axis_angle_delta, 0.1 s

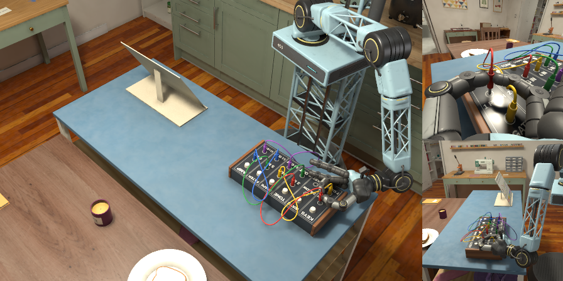R 494 586 106, 93 -36 -7, -36 -93 -1, 5, tips 0 -18 159, 30 126 156, 0 10 161, -30 125 156. Base. Camera 1332 1197 1325, -38 -60 -70, -84 54 0

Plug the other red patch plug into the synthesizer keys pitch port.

position: 0.0 0.0 0.0; rotation: -0.92 0.39 0.02 0.2; gripper: 1.8; thumb: 0.0 -0.4 -0.1; index: 0.0 -0.2 0.2; middle: 0.0 1.2 -0.1; ring: 0.0 -0.1 0.0
base: 0.0 0.0 0.0
